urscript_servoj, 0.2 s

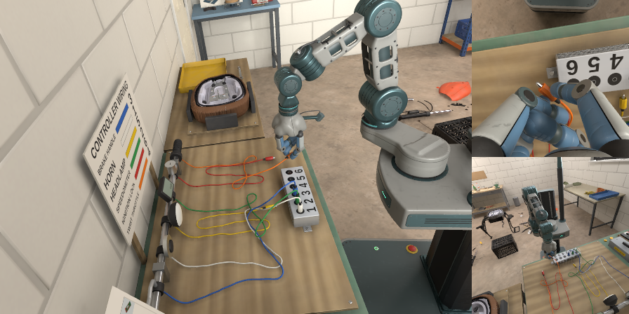R joints 52 -67 3 124 1 52 -32, 454 -53 95, 0 0 -100, 69 73 0, 0, tips 0 18 133, 13 0 159, 0 -20 97, -14 0 159. Torso joints 541. Base. Camera 439 866 790, 17 -78 -60, -98 -12 -12
servoj([0.9076, -1.1731, 0.0605, 2.1623, 0.0090, 0.9157, -0.5569])
rq_move(255)
set_thumb([0.000, 0.018, 0.133])
set_index([0.013, 0.000, 0.159])
set_middle([0.000, -0.020, 0.097])
set_ring([-0.014, 0.000, 0.159])
set_torso([0.541])
set_base([0.000, 0.000, 0.0000])

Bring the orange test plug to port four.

servoj([0.9086, -1.2391, 0.0192, 2.2597, 0.0021, 0.8671, -0.5780])
set_thumb([0.000, 0.025, 0.126])
set_index([0.004, 0.000, 0.155])
set_middle([0.000, -0.023, 0.098])
set_ring([-0.003, 0.000, 0.154])
set_base([0.000, 0.000, -0.0002])
